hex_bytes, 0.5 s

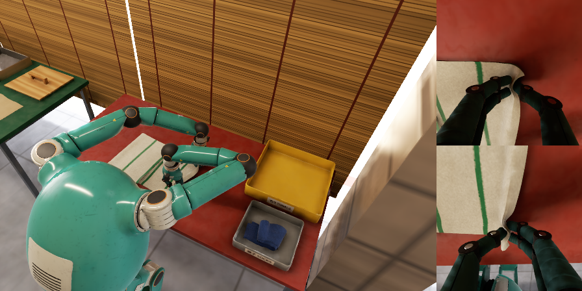R -152 1077 777, -1 100 0, 90 1 -43, 0, tips 0 -11 145, 12 3 146, -12 3 147. L -51 1105 949, -6 100 3, 85 6 -53, 0, tips 0 14 145, 12 -4 146, -12 -3 146. Base. Camera 1135, 3 72 70, 100 -4 0

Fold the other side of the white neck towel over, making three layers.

800800800800800800FF580080080080080080080080080083E7A86F97738046FCFFF8007AD7C880083E7D88008407D8800800800
